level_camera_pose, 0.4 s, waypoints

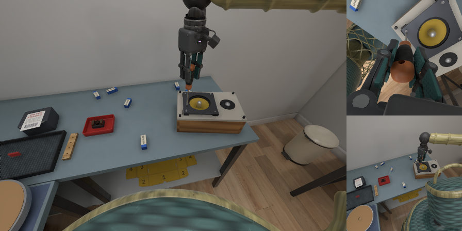R 62 258 464, 0 100 -1, 83 1 55, 30. Base. Head 3 46. Camera 568, 0 72 70, 100 0 0
R515564366500600499583501555030 B500500500 E500500

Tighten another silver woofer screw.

R516564366500600499513501599000
